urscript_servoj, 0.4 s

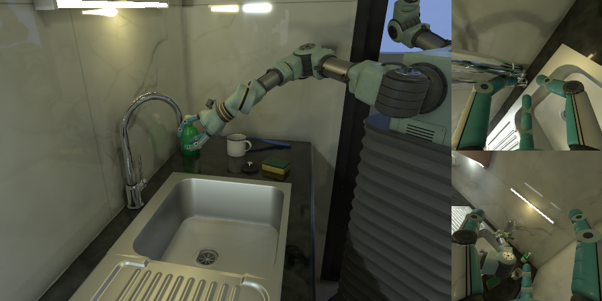R joints 104 17 -27 119 -125 87 -74, 332 60 1542, 31 95 -7, 95 -31 4, 142, tips 0 -82 147, 71 41 147, -71 41 147. L joints 97 -14 109 112 132 55 145, 526 562 1039, 53 59 -61, 45 -80 -39, 37, tips 0 27 147, 23 -13 147, -23 -13 146. Torso joints 417. Camera -372 955 1434, 78 -47 -41, -52 -85 -2
servoj([1.8227, 0.2921, -0.4777, 2.0732, -2.1753, 1.5195, -1.2876]) # right
rq_move(0) # right
set_thumb([0.000, -0.082, 0.147]) # right
set_index([0.071, 0.041, 0.147]) # right
set_middle([-0.071, 0.041, 0.147]) # right
servoj([1.6884, -0.2398, 1.9048, 1.9606, 2.3023, 0.9574, 2.5386]) # left
rq_move(188) # left
set_thumb([0.000, 0.027, 0.147]) # left
set_index([0.023, -0.013, 0.147]) # left
set_middle([-0.023, -0.013, 0.146]) # left
set_torso([0.417])

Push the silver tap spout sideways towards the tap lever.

servoj([1.6905, -0.2544, 1.9113, 1.9235, 2.3093, 0.8705, 2.6102]) # left
set_index([0.024, -0.013, 0.146]) # left
set_middle([-0.023, -0.014, 0.147]) # left
